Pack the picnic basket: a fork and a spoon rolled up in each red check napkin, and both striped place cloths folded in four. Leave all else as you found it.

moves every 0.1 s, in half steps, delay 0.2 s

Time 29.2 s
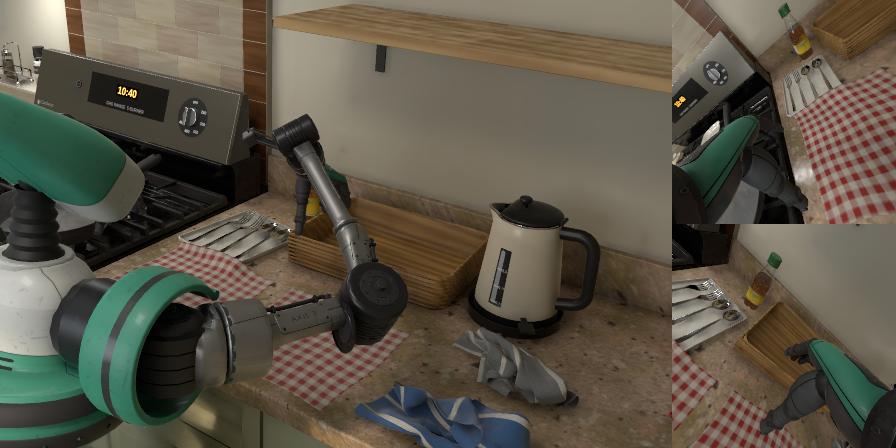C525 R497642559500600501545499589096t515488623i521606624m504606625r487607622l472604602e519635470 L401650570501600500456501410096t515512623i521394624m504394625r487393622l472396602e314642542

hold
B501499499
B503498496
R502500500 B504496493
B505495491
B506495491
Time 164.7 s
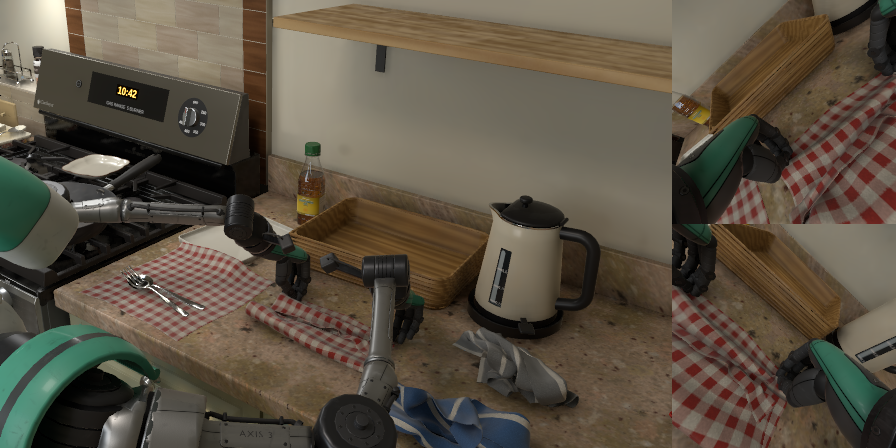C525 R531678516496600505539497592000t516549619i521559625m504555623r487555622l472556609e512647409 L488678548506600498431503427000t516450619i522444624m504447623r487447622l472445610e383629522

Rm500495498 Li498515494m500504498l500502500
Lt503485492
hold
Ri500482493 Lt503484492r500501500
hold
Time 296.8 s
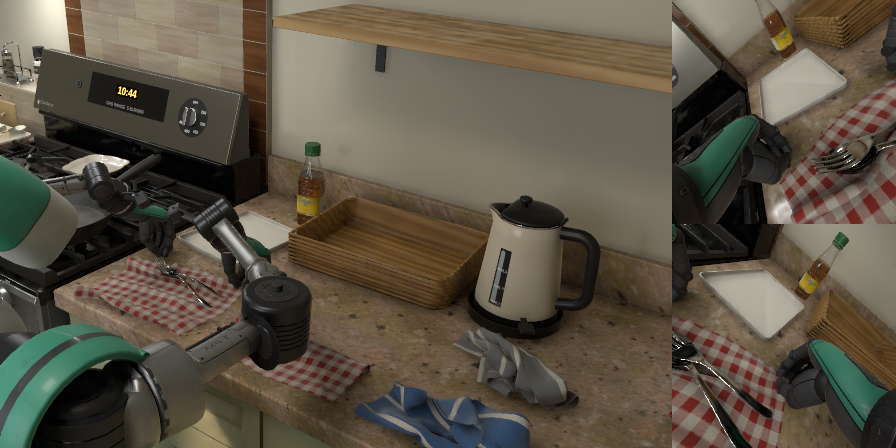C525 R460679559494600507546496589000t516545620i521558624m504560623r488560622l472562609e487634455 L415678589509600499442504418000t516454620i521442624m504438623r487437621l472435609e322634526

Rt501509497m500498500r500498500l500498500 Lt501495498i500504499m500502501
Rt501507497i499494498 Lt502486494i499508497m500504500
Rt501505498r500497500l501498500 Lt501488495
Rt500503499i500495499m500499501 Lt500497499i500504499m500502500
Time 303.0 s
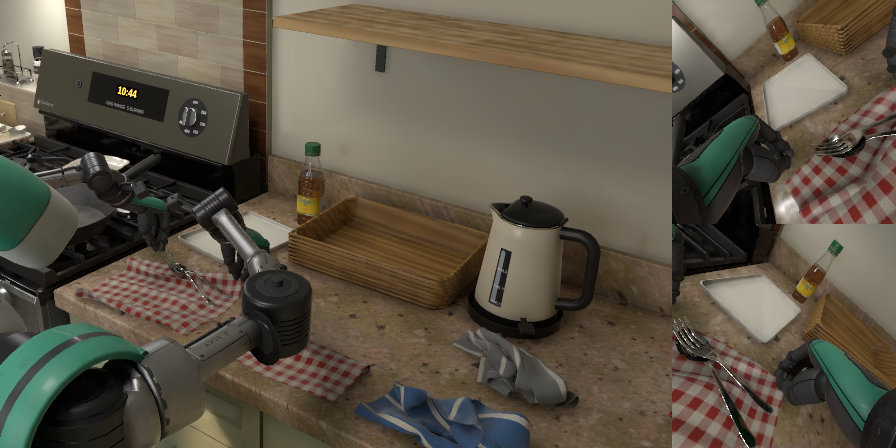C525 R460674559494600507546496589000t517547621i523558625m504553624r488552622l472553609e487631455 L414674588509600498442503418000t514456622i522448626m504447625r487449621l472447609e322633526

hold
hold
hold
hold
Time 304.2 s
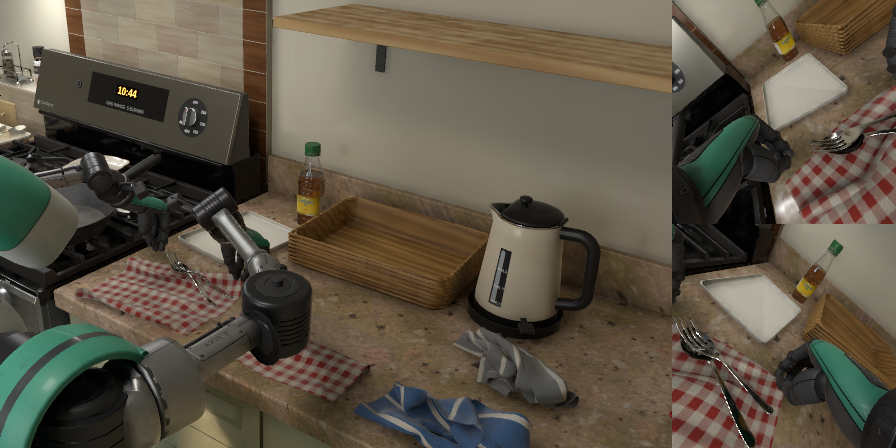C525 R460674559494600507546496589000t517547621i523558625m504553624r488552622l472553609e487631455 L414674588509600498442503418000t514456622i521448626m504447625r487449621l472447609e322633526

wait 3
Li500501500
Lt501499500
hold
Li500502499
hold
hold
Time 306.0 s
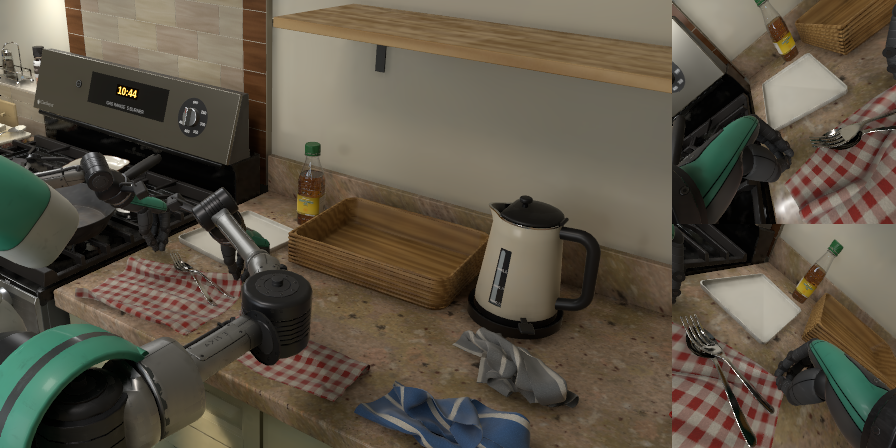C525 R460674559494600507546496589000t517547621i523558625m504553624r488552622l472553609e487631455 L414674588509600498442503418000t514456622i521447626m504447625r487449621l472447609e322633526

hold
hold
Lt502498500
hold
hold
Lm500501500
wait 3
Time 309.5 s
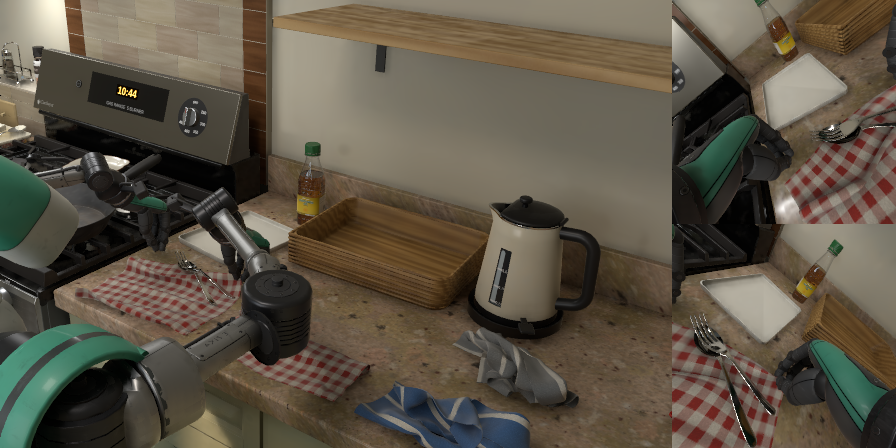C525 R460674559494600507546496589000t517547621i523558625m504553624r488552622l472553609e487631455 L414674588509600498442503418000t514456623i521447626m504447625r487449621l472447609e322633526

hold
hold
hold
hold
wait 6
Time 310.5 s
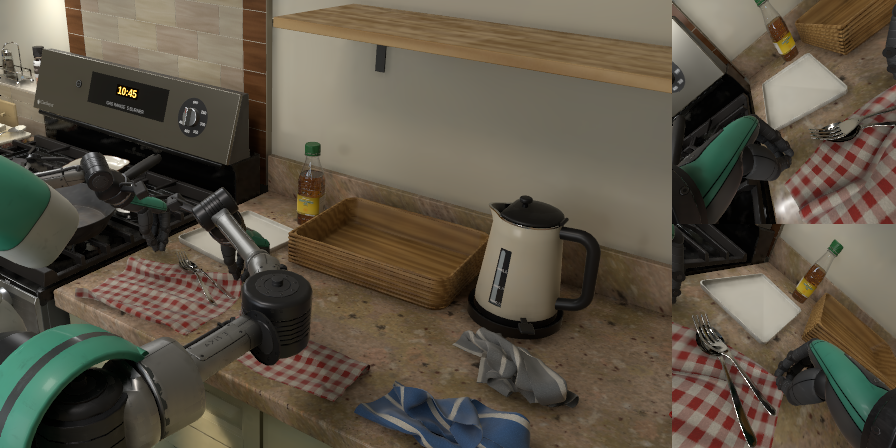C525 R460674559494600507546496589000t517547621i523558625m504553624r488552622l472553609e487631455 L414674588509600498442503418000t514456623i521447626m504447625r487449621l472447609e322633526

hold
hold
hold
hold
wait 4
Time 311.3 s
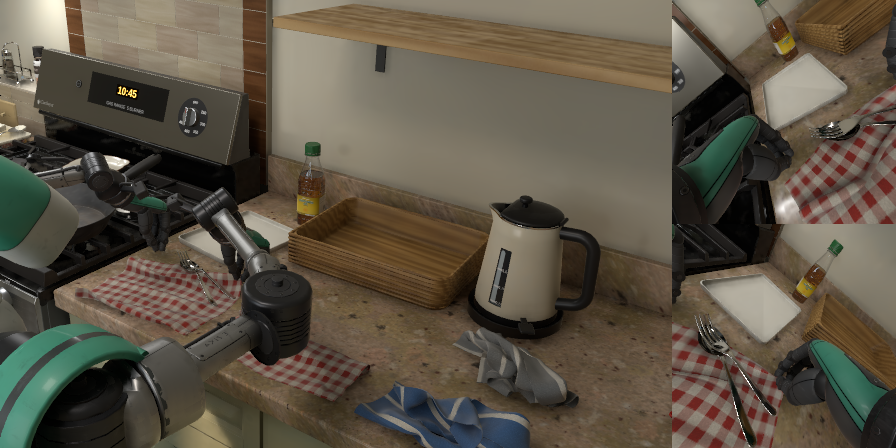C525 R460674559494600507546496589000t517547621i523558625m504553624r488552622l472553609e487631455 L414674588509600498442503418000t514456623i521447626m504447625r487449621l472447609e322633526

hold
hold
hold
hold
hold
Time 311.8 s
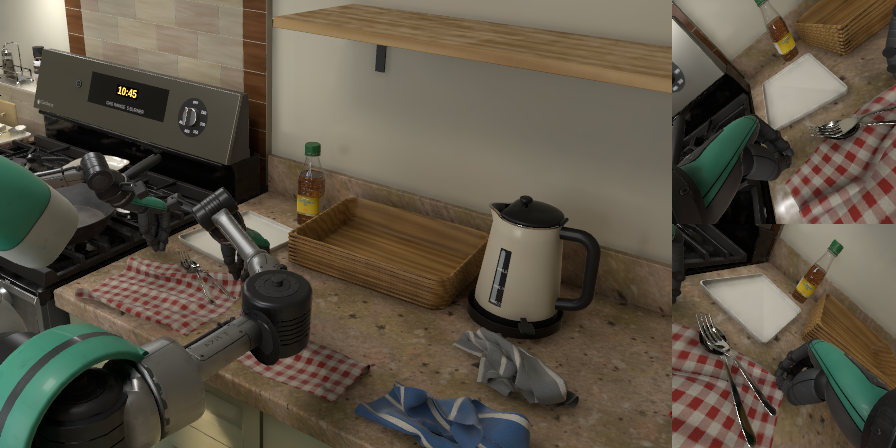C525 R460674559494600507546496589000t517547621i523558625m504553624r488552622l472553609e487631455 L414674588509600498442503418000t514456623i521447626m504447625r487449621l472447609e322633526

Li499503499
hold
hold
hold
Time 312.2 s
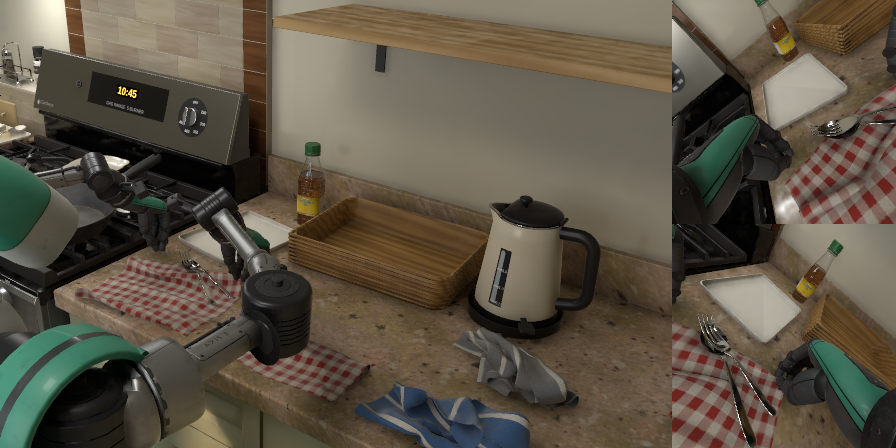C525 R460674559494600507546496589000t517547621i523558625m504553624r488552622l472553609e487631455 L414674588509600498442503418000t514456623i521447626m504447625r487449621l472447609e322633526

hold
hold
hold
Li500502499
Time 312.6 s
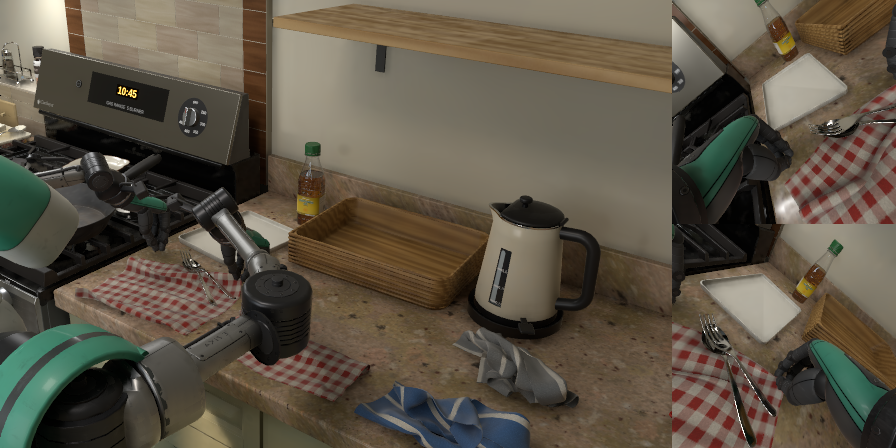C525 R460674559494600507546496589000t517547621i523558625m504553624r488552622l472553609e487631455 L414674588509600498442503418000t513456623i521447626m504447625r487449621l472447609e322633526

hold
hold
hold
hold
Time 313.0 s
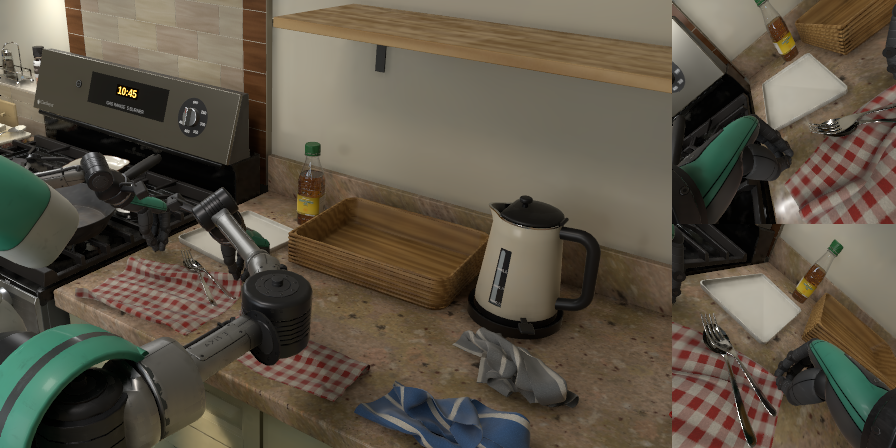C525 R460674559494600507546496589000t517547621i523558625m504553624r488552622l472553609e487631455 L414674588509600498442503418000t513456623i521447626m504447625r487449621l472447609e322633526

hold
hold
hold
hold
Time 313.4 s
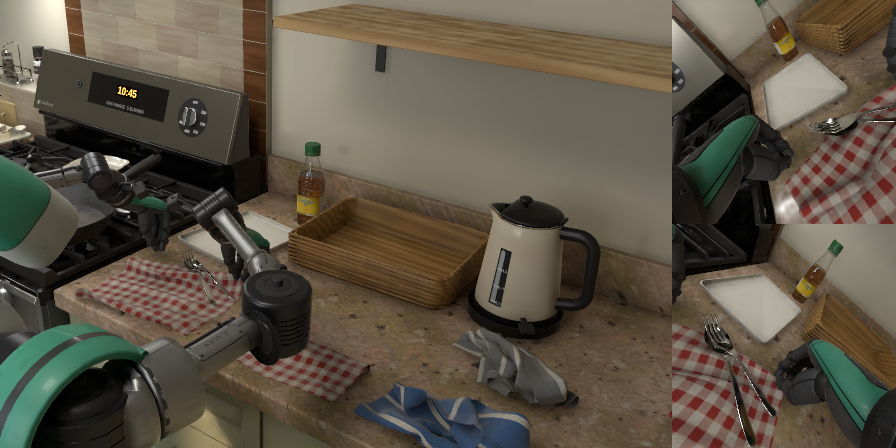C525 R460674559494600507546496589000t517547621i523558625m504553624r488552622l472553609e487631455 L414674588509600498442503418000t514456623i521447626m504447625r487449621l472447609e322633526

hold
hold
hold
hold
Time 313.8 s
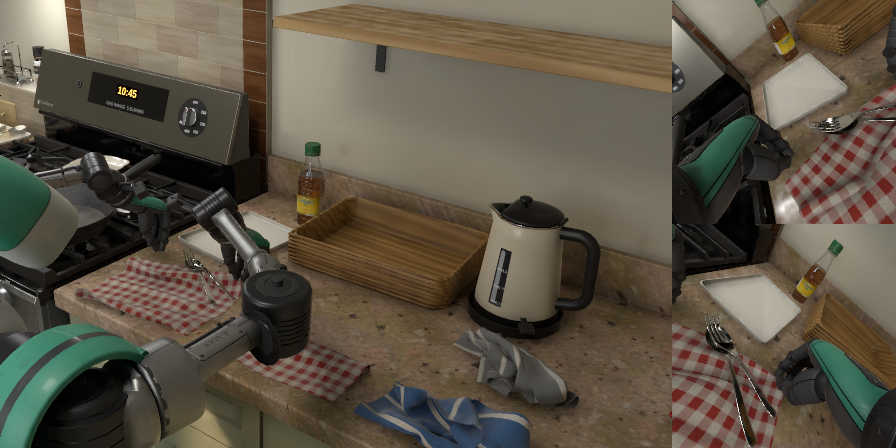C525 R460674559494600507546496589000t517547621i523558625m504553624r488552622l472553609e487631455 L414674588509600498442503418000t514456623i521447626m504447625r487449621l472447609e322633526

hold
hold
hold
hold
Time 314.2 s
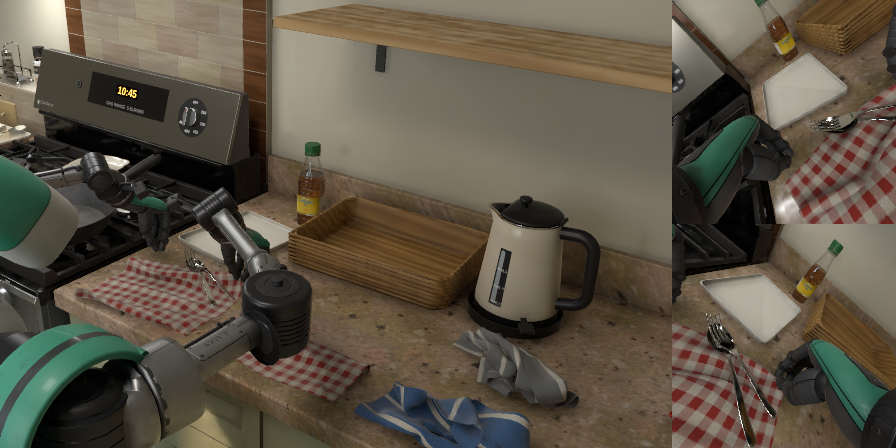C525 R460674559494600507546496589000t517547621i523558625m504553624r488552622l472553609e487631455 L414674588509600498442503418000t514456623i521447626m504447625r487449621l472447609e322633526

hold
hold
hold
hold
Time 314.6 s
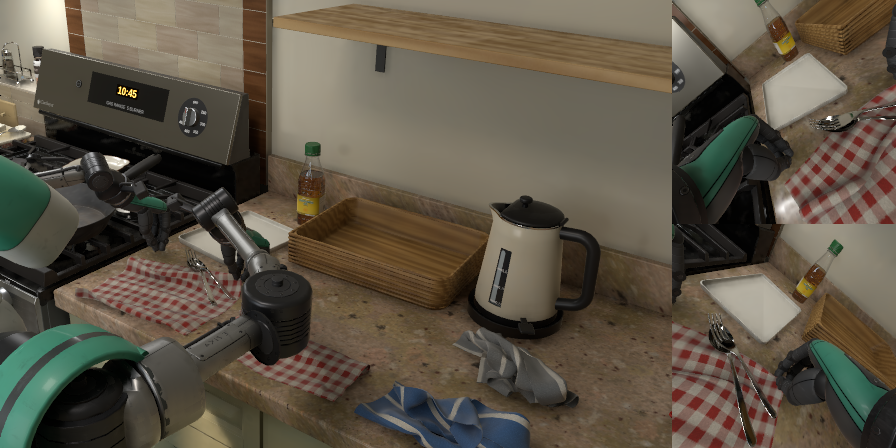C525 R460674559494600507546496589000t517547621i523558625m504553624r488552622l472553609e487631455 L414674588509600498442503418000t514456623i521447626m504447625r487449621l472447609e322633526

hold
hold
hold
hold
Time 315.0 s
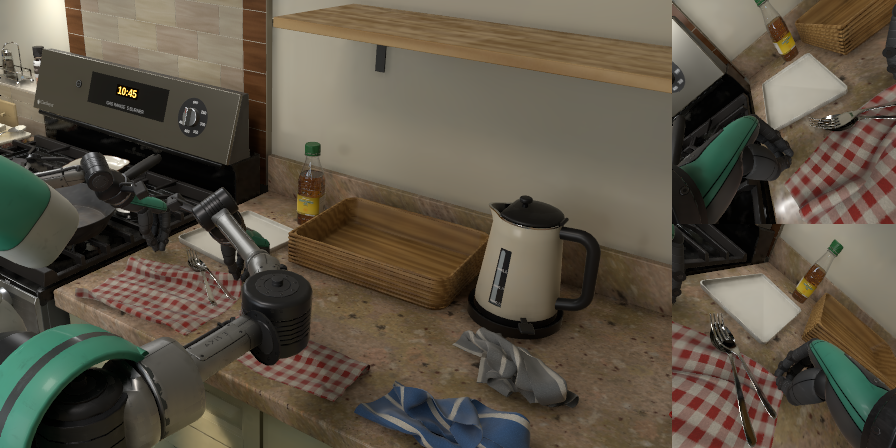C525 R460674559494600507546496589000t517547621i523558625m504553624r488552622l472553609e487631455 L414674588509600498442503418000t514456623i521447626m504447625r487449621l472447609e322633526

hold
hold
hold
hold
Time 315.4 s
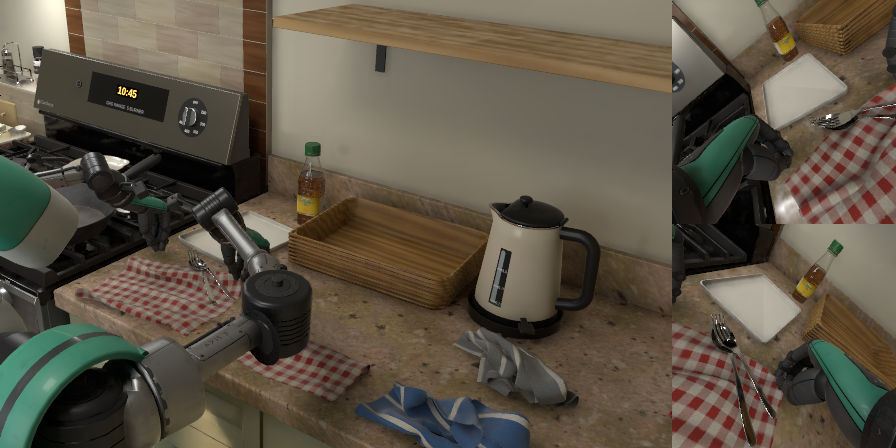C525 R460674559494600507546496589000t517547621i523558625m504553624r488552622l472553609e487631455 L414674588509600498442503418000t514456623i521447626m504447625r487449621l472447609e322633526

hold
hold
hold
hold
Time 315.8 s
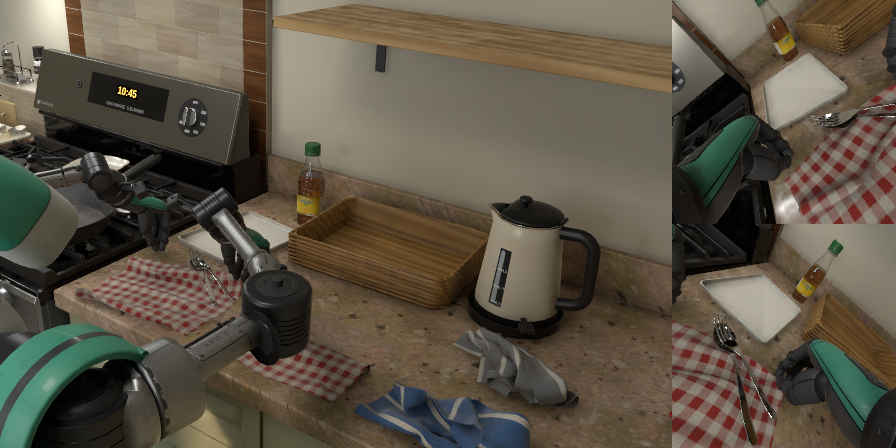C525 R460674559494600507546496589000t517547621i523558625m504553624r488552622l472553609e487631455 L414674588509600498442503418000t514456623i521447626m504447625r487449621l472447609e322633526

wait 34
Lt501499499
hold
Li500502500
hold
hold
Li500502499
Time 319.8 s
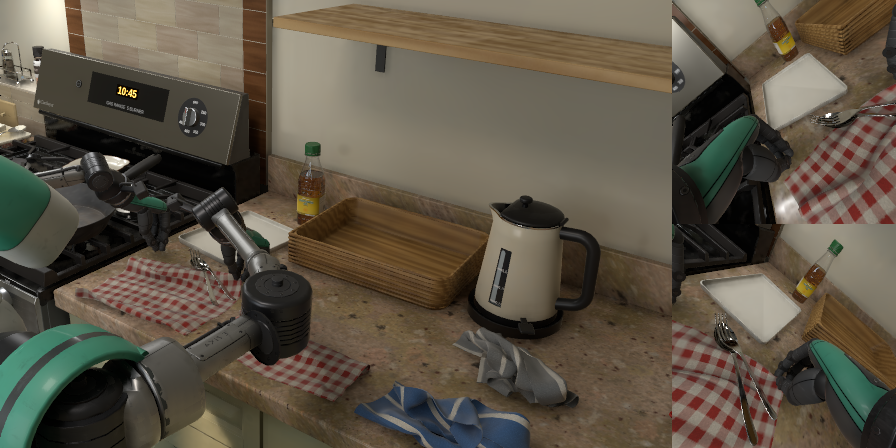C525 R460674559494600507546496589000t517547621i523558625m504553624r488552622l472553609e487631455 L414674588509600498442503418000t514456622i521447626m504447625r487449621l472447609e322633526

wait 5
Lt502499500
hold
hold
Lt501498500
hold
hold
R500500500 Li499503499
R500504500
R500510502
R503514504
R503512504t501514494i497487495m500497499r500501500l500501500
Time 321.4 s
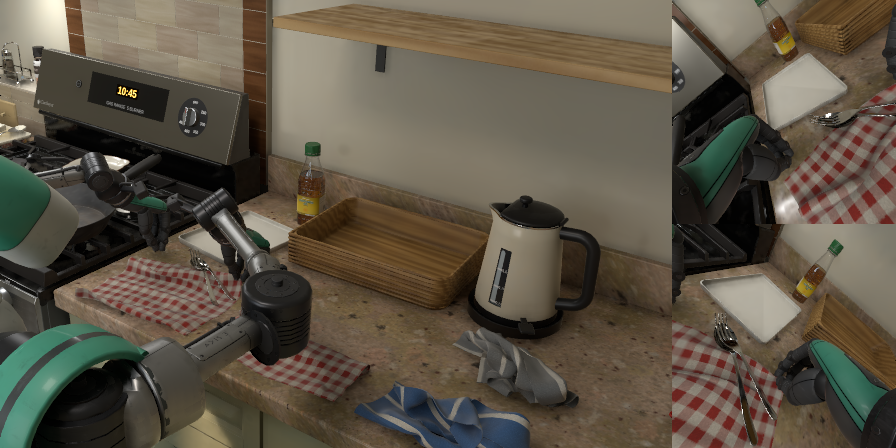C525 R460674559494600507545496589000t517547621i523558625m504553624r488552622l472553609e487631455 L414674588509600498442503418000t514456623i521447626m504447625r487449621l472447609e322633526

R502508502t499499500i497495498m500502500r500505500l500505500
R500504500t498488503i498501500m500506502r500507499l500507500
Rt499486503i499502500m500507502r500507500l500507500 Li500502499
Rt499486503m500506501
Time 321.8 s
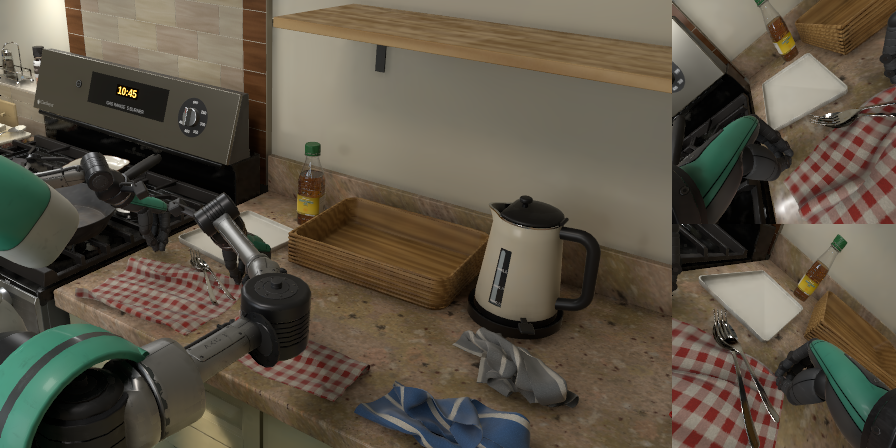C525 R461677560494600507545497589000t516547621i522558625m504553624r488553622l472555609e487633455 L414674588509600498442503418000t514456623i521447626m504447625r487449621l472447609e322633526

Rt500494501m500503500r500503500l500503500
R500498500t500495500i500504500m500504500r500505500l500505500
Rt500498500r500504500
hold
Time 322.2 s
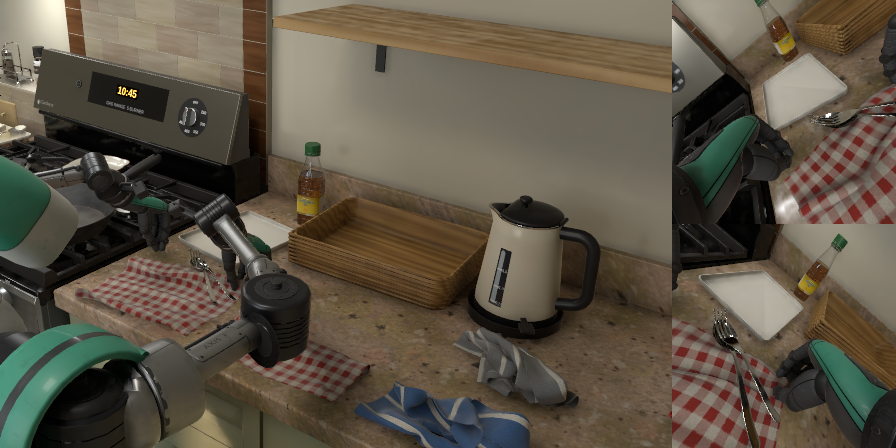C525 R461677560494600507546496589013t515532625i521560625m504561625r488560622l472562609e487633455 L414674588509600498442503418000t514456623i521447626m504447625r487449621l472447609e322633526

Rt500498500i500502500m500502500r500502500l500502500
R500498498t500496500i500504500m500504500r500504500l500504500
hold
R500498500
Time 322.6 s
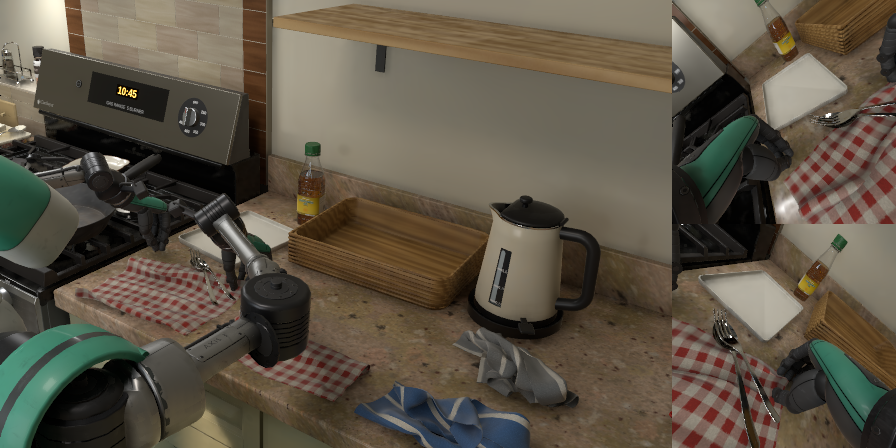C525 R461677560494600507546496589020t515529625i521564625m504564625r487565622l472567609e487633455 L414674588509600498442503418000t514456623i521447626m504447625r487449621l472447609e322633526

R500498500
R500498500
Rt500498500i500502500m500502500r500502500l500502500
R500498500t500496500i500504500m500504500r500504500l500504500
R500494498t500498500i500502500m500501500r500502500l500502500 L500496498
R502488498t500497500i500503500m500503500r500503500l500503500 L500492498t501501500i500501500m500499500r500499500l500498500
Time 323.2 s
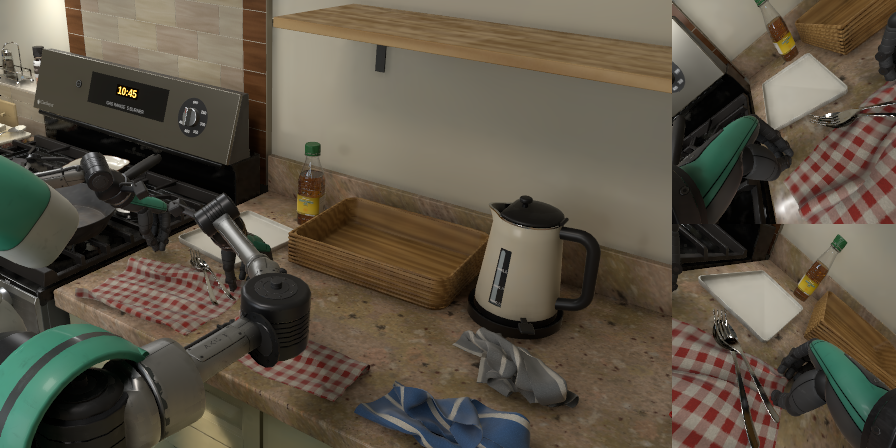C525 R461677560494600507546496589027t515526625i521568625m504568625r487568622l472570609e487633455 L414674588509600498442503418000t514456623i521447626m504447625r487449621l472447609e322633526

R503484495 L500486500t501505500i500498500m500498500r500496500l500496500
R503478495 L500482500t501512501i500492500m500493500r500490500l500490500
R503476495 L502478500t501507501i500497500m500498500r500495500l500496500
R503474493 L502476500t500508501i500493500m500494500r500493500l500493500
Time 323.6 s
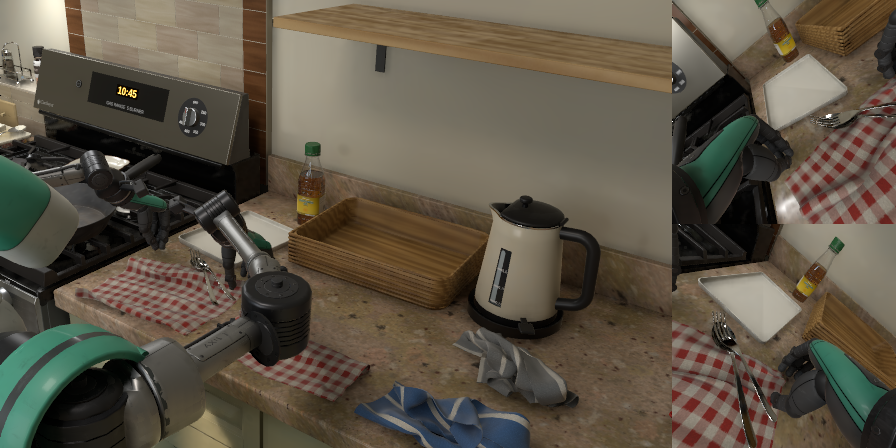C525 R461675559494600507546496589034t514523625i521571625m504572625r487572622l472574609e487632455 L414672588509600498442503418000t514457623i521446626m504446625r487448621l472445609e322633526

R505474493 L500478500t500503501i500498500m500497500r500497500l501497500
R506474491 L500480498t500508500i500492499m500492500r500492500l501492500
R507478484t501500500i500499500m500499500r500499500l501499500 L502480498500504500500t501502500i500498500m500498500r500498500l500498500
R510482469498498500500 L503482493500508500500t501506500i500494500m500494500r500494500l500494500
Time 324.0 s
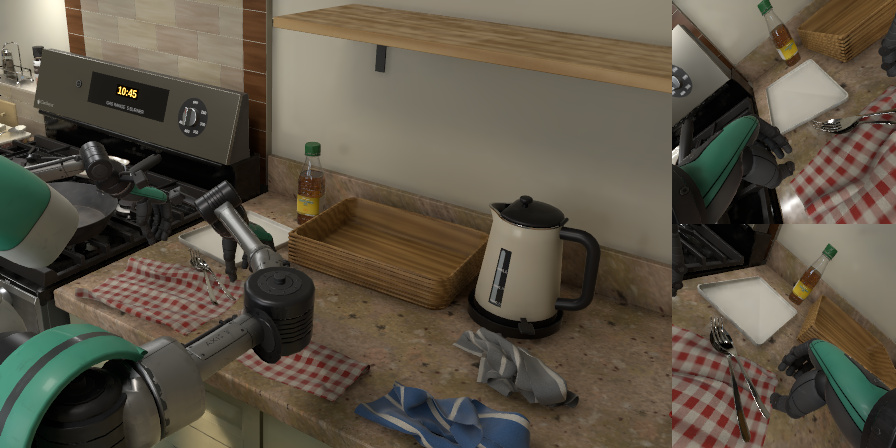C525 R462669558494600507546496589035t514522625i521572625m504572625r487573622l472574609e488629454 L414668588509600498442503418013t514467624i521439626m504440625r487439621l472437609e322632526

R515486454t500502500i500498500m500498500r500498500l500498500 L504486491500514502500t500502500i500498500m500498500r500498500l500498500
R519488445498496498500t500506499 L506488489500518502500t500507500i500493500m500492500r500493500l500493500
R520488439496494499500t500502500i500498500m500498500r500498500l500498500 L505490487500518502500t500502500i500498500m500498500r500498500l500498500
R520490437t500504499i500498499 L505492487501518504500t500506500i500494500m500494500r500494500l500494500
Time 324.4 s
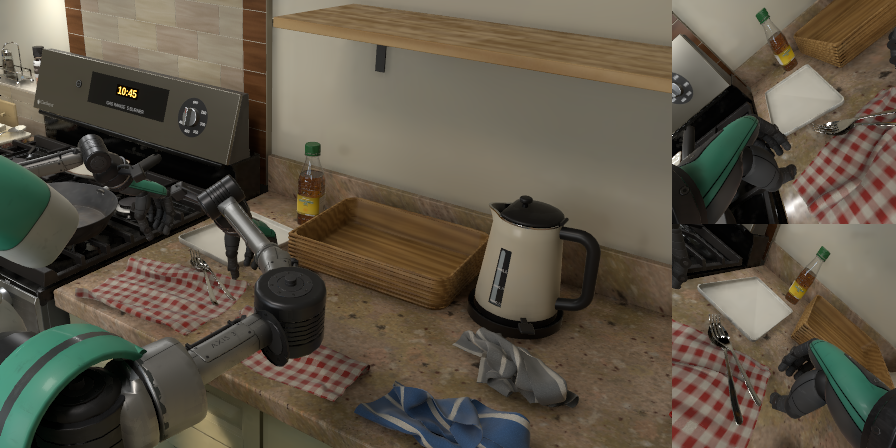C525 R464666552494600507545497589034t515522625i521571625m504571625r487572622l473573609e493628449 L415664587508600497438503422024t515472624i521434625m504434625r487433621l473431609e323631527

R520490439496496499500t500500501i500498500m500498500r500498500l500498500 L505492487499520504500t500502500i500498500m500498500r500498500l500498500
R520492439496496499500t500503500 L505490487498520502500t500507500i500493500m500493500r500493500l500493500
R519492443496496499500t500500501m500498500r500498500 L506490489500518502500t500502500i500498500m500498500r500498500l500498500e502490502
R513494454496496501500i500499500r500499500l500499500 L504492491500514502500t500507500i500494500m500494500r500494500l500494500
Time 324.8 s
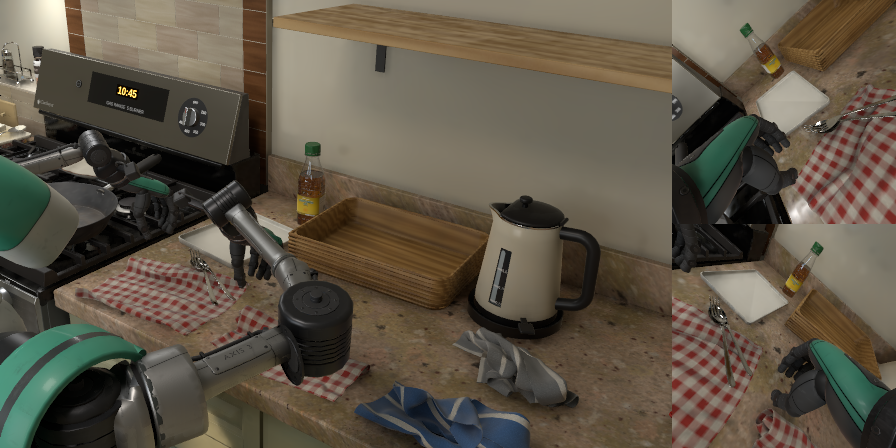C525 R468663539495600505542498591027t515526624i521568625m504569625r487569622l472571609e501627439 L416663584505600497427501431034t515478624i521428625m504428625r487428621l473426610e323631527

R510496469t500499500 L503494493500510502500
R505494487498498500500 Li500496500m500496500r500496500
R501498496
hold
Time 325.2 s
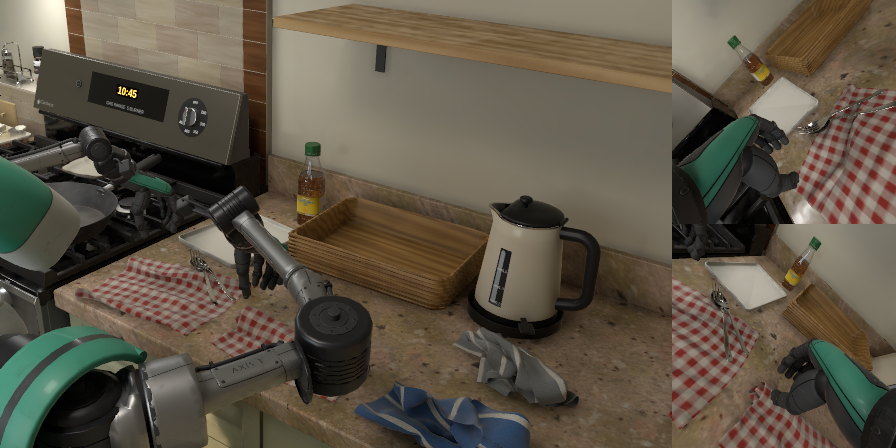C525 R471662529495600503540499592026t515527625i521567625m504567625r487568622l472570609e506627431 L417661582503600496420500440046t515484624i521423625m504422625r487422621l472420610e324629527

hold
hold
Lt500503501i499496501m500505498r500501500
Lt500511501i497487501m501521488r500513496l501504500
Lt500520500i495481500m502533469r501531479l504525492
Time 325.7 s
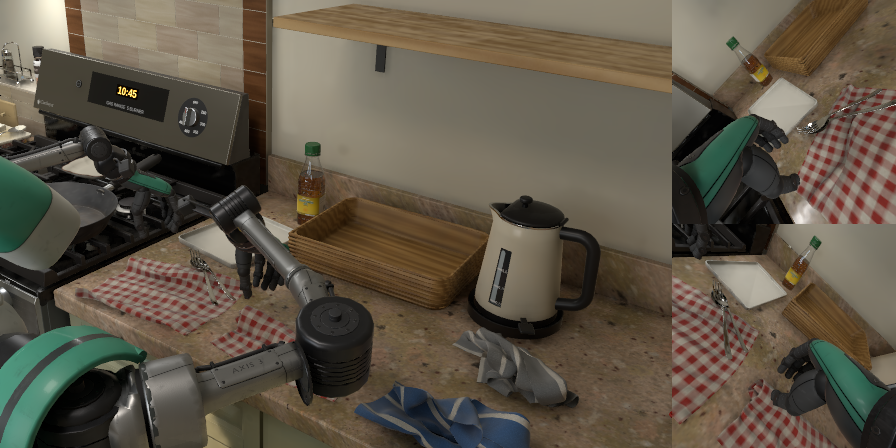C525 R471662528495600502539500592026t515526625i521567625m504567625r487568622l472570609e506627430 L417661582503600496420500440050t515485624i521421625m504421625r487420621l472419610e324629527

Lt500521498i495482498m502528460r503537456l507542472
Lt501516498i497487497m502514467r502524453l504533457
Lm501501483r501508472l502514462
Lt500503499m500501492l500501478
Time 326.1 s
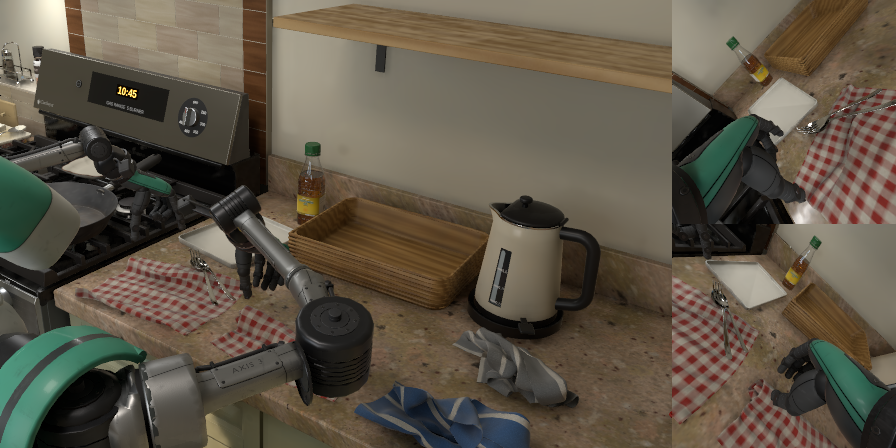C525 R471662528495600502539500592026t515526625i521567625m504567625r487568622l472570609e506627430 L417661582503600496420500440064t515507624i516400625m506456588r489458588l478455591e324629527

Lm500500495r501500498
Li500499500r500499496
hold
Lr500500498
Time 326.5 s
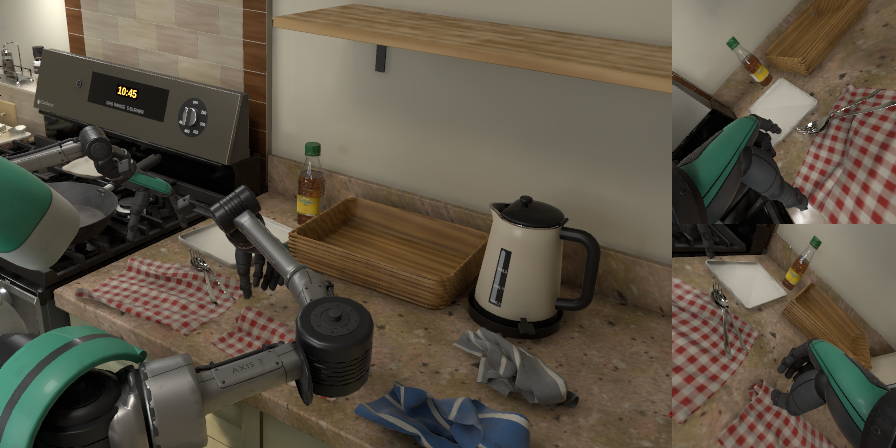C525 R471662528495600502539500592026t515526625i521567625m504567625r487568622l472570609e506627430 L417661582503600496420500440071t515512623i515395624m506456575r490461569l478461560e324629527

Lr500500499
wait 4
L505500497t501499501i500501501
L511500494t500495502i499503501
L518500490500502500500i499504501
L524500489500504502500t500491502i500508502l501500499
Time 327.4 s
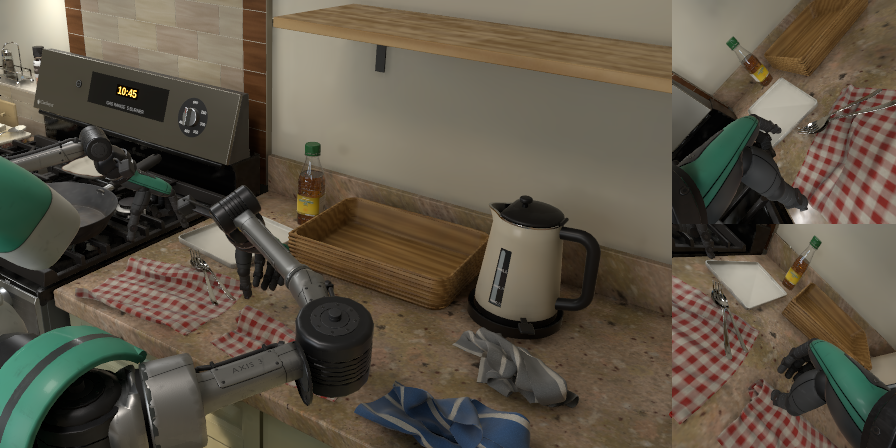C525 R471662528495600502539500592026t515526625i521567625m504567625r487568622l472570609e506627430 L417661582503600496420500440071t515512623i515395624m506456574r490460566l478461560e324629527

L530502488502504502500t500483503i500517504m500500498r500499498l501499498
L534502485t500498499i500505500m500500501r500499500l501500500
L531502483502502502500t500501499i500501499m500500501r500500501l500500501
L531502483502504502500t500502498i500498498
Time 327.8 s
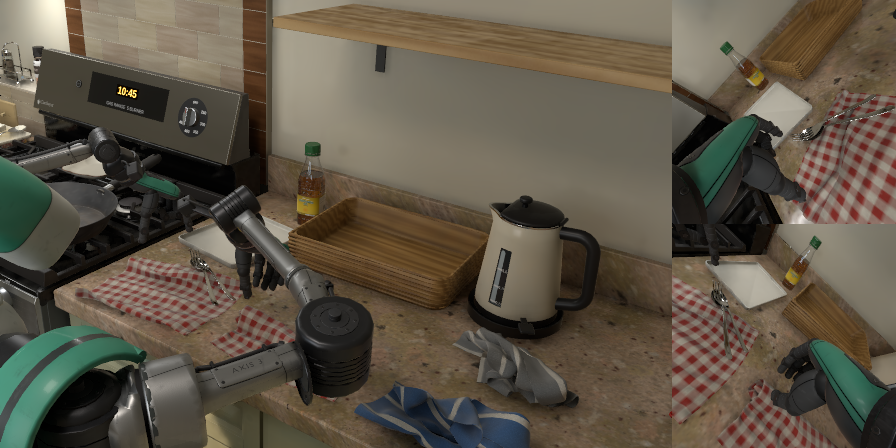C525 R471662528495600502539500592026t515526625i521567625m504567625r487568622l472570609e506627430 L422661580502600497419500442056t515501626i515405627m506456574r490460566l479461559e327629528

L532502485502504502500t500495498i500501498
L534502485t500491493
L534502485502502502500t500490489i500506491
L531502483502504502500i501510484
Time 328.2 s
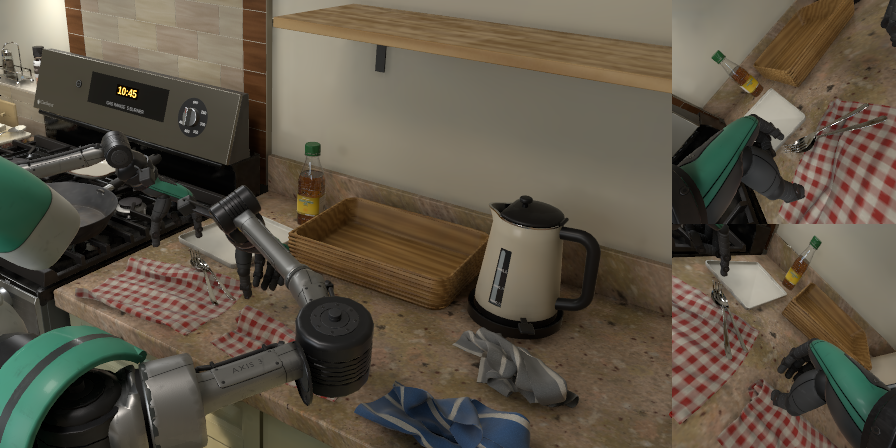C525 R471662528495600502539500592026t515526625i521567625m504567625r487568622l472570609e506627430 L429662576501600498417500444051t515499624i515409626m506456574r490460566l479461560e332629529

L529504484t500495491i501510484
L530508486502502500500t500494492i500503492
L528514486t500494494i500503497
L525518485t501496496i501504498e515498501
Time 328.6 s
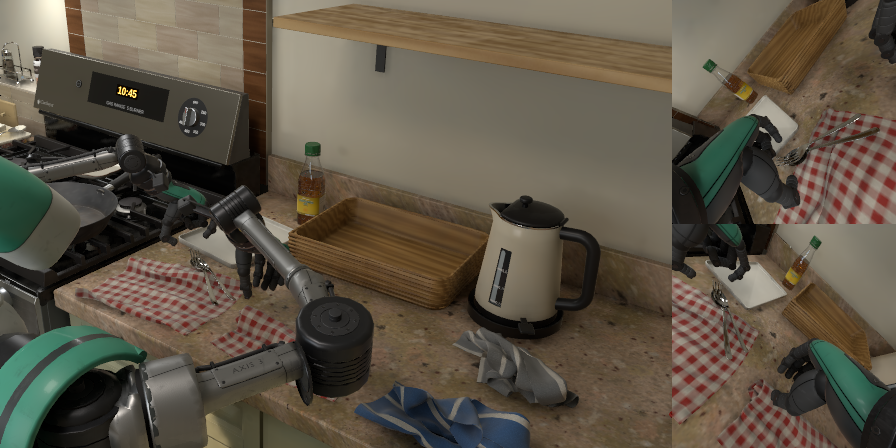C525 R471662528495600502539500592026t515526625i521567625m504567625r487568622l472570609e506627430 L436663573500600500416500445034t515488613i516421611m506456574r490460566l479461560e337629530

L523518483t501497499
L523516483t501495499i501505499
L521522483i500505500
L521520485t501494500i501507501
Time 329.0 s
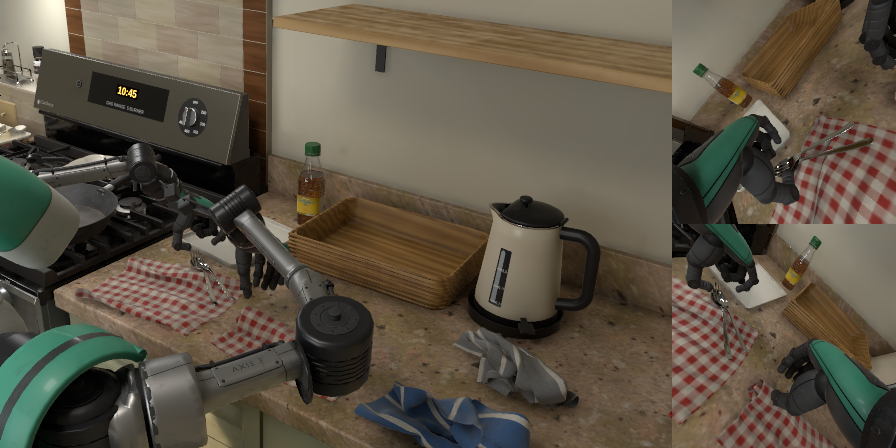C525 R471662528495600502539500592026t515526625i521567625m504567625r487568622l472570609e506627430 L442666570500600500416500446026t516482606i517425607m506456574r490460566l479461560e340629531

L523518485t501491500
L521516485i501505500
L516512489t500494500i500505500
L511508492t499503500i500503499m500500499r500500499l500500499
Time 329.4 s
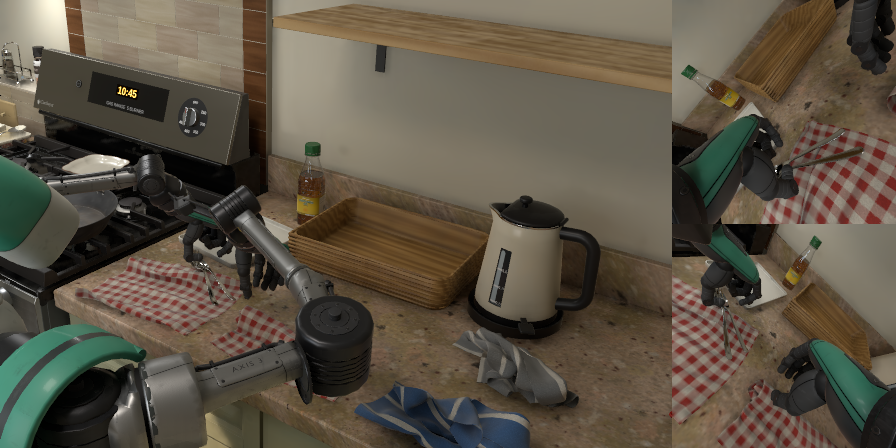C525 R471662528495600502539500592026t515526625i521567625m504567625r487568622l472570609e506627430 L446670567500600500416500446015t517474606i517432608m506456574r490460566l479461560e344631531

Lt500498498i501508497m500500497r500500497l500500498
Lt500501500i500502500m499500500r500500499l501500500
Lt501497501m500500501r500500501l500500501
Lt501497499i501503499m500500501r500500501l501500500
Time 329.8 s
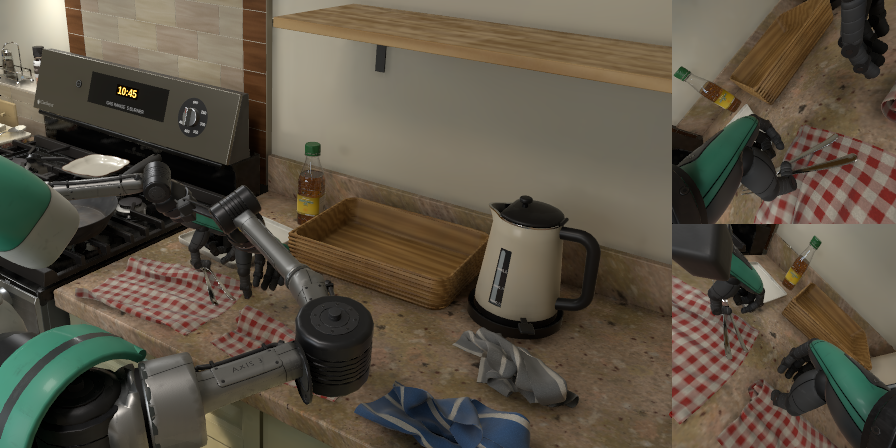C525 R471662528495600502539500592026t515526625i521567625m504567625r487568622l472570609e506627430 L449673565500600500416500446009t517471606i518437607m506456573r490460565l478461559e345632531

Lt500499500i500499500m500500501r500500501l500500501
hold
L500502500
L500506500498500502500
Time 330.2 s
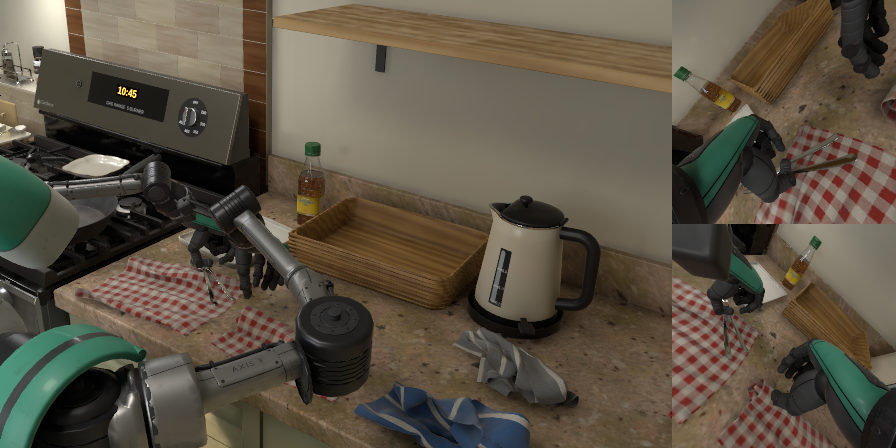C525 R471662528495600502539500592026t515526625i521567625m504567625r487568622l472570609e506627430 L449672565500600500416500446004t518467605i519440607m506456574r490460566l479461559e345632531

L500512502497500505500l500500499
L500518502497500505500
L500524502495500505500
L500524502495500505500
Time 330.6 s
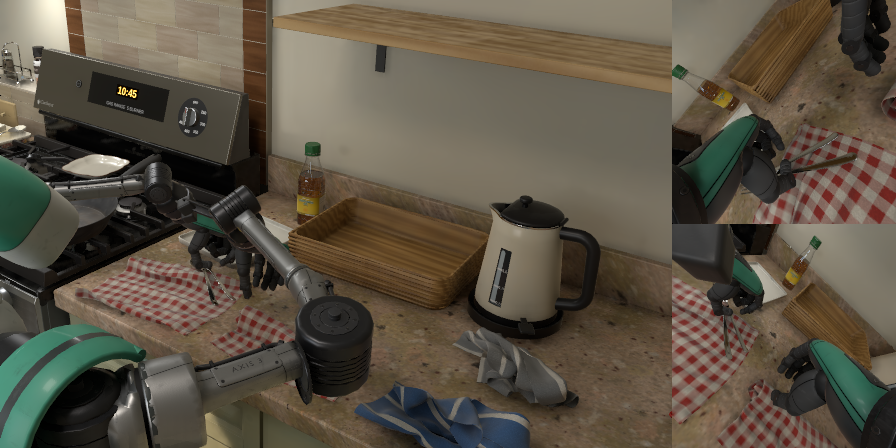C525 R471662528495600502539500592026t515526625i521567625m504567625r487568622l472570609e506627430 L449674565499600499416498446006t517468606i518438607m506456574r490460566l479461560e346632531

L500520502497500505500
L500514502
L500510500
L500506500
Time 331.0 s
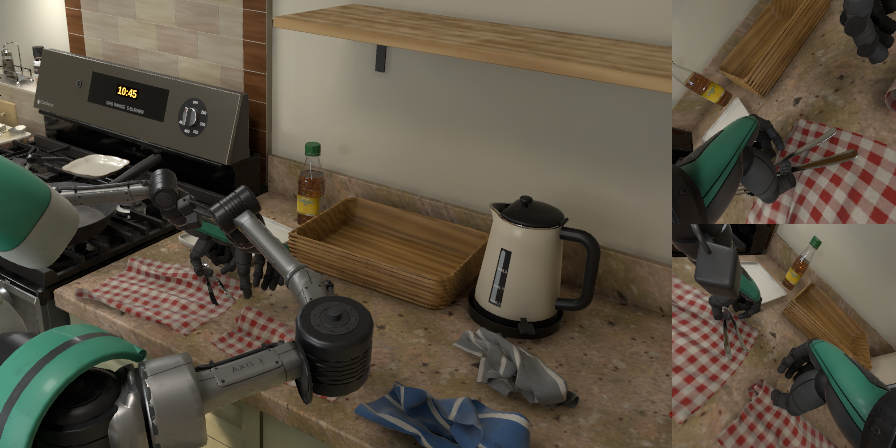C525 R471662528495600502539500592026t515526625i521567625m504567625r487568622l472570609e506627430 L449679566495600496416494446006t517468606i518438607m506456574r490460566l478461559e349634531

hold
hold
Lt500498500i500502500
Lt500499500i500501500
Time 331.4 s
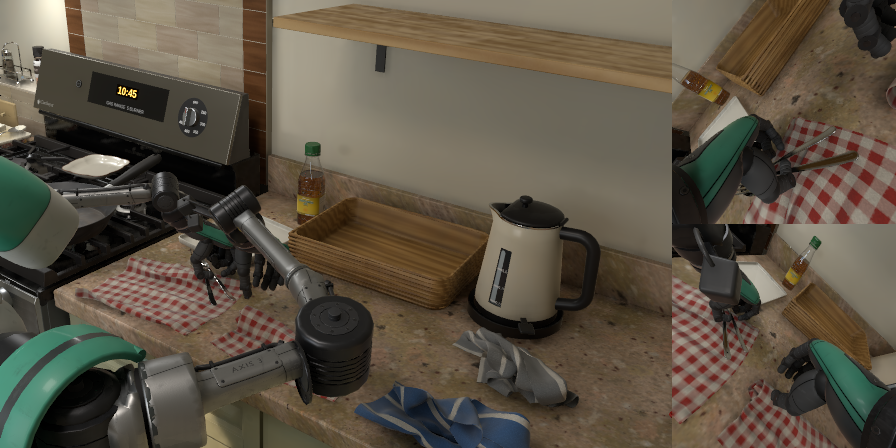C525 R471662528495600502539500592026t515526625i521567625m504567625r487568622l472570609e506627430 L449680566495600496416493446006t517468606i518438607m506456574r490460566l478461559e349634531

Lt500497499i500503499m500500497r500500497l501500498
Lt500497499i500503498
Lm500500497r500500497l501500497
Lt500498500i500502500m500500497r500500497
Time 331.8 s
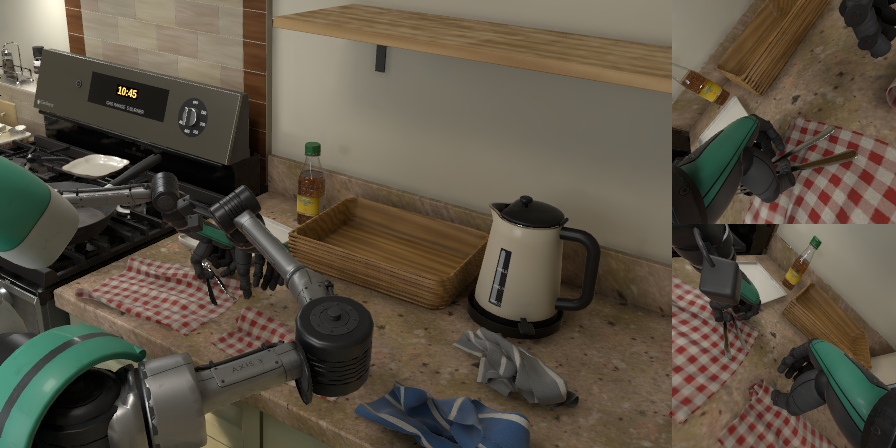C525 R471662528495600502539500592026t515526625i521567625m504567625r487568622l472570609e506627430 L449680566494600496416493446004t517467605i518439607m506457574r490460566l479461559e349634531

Lm500500497r500500497l500500498
Lt500499500i500501500m500500497r500500497l500500498
Lt500499500i500501500m500500497r500500497l500499498
Lt500498500i500502500m500500497r500499498
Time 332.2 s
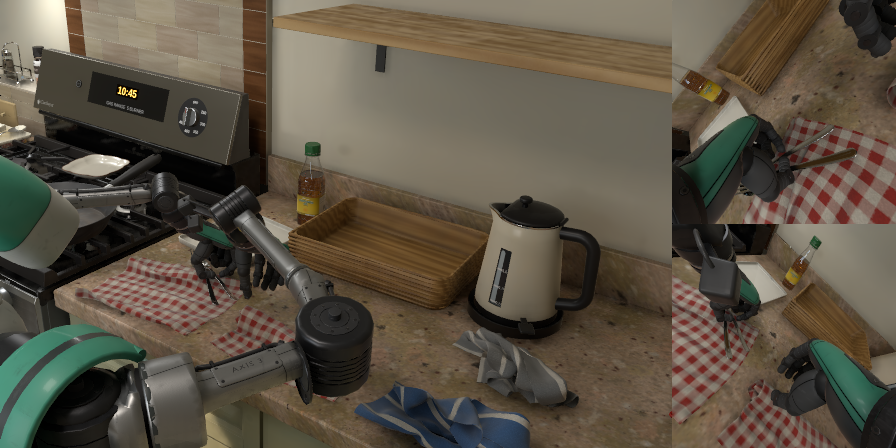C525 R471662528495600502539500592026t515526625i521567625m504567625r487568622l472570609e506627430 L449680566494600496416493446000t518464605i519442607m506456569r490460562l479461556e349634531

Lm500499498l500499499
Lt500498500i500502500m500499498r500499499l500499499
Lr500499499l500499499
Lt500498499i500502499
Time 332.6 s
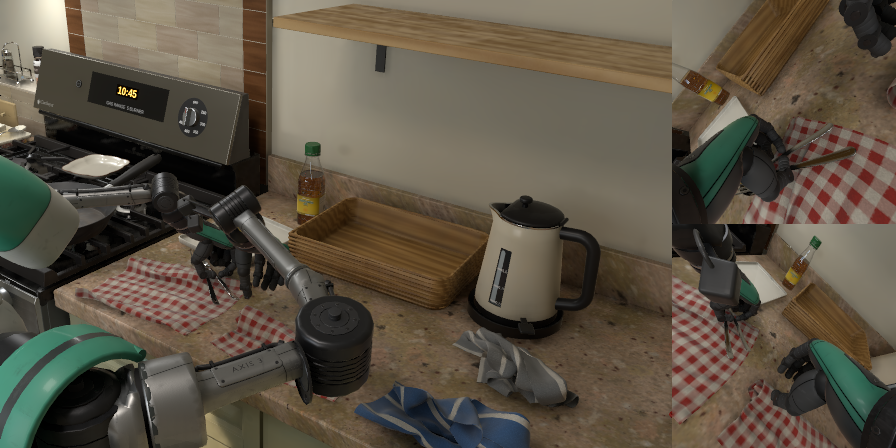C525 R471662528495600502539500592026t515526625i521567625m504567625r487568622l472570609e506627430 L449680566495600496416493446000t518462605i519443607m506456566r490459559l479460553e349634531

Lr499499499
Lt500497499
hold
hold
Li500503499
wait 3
L500498500
L500496500
L500492500
L500486498
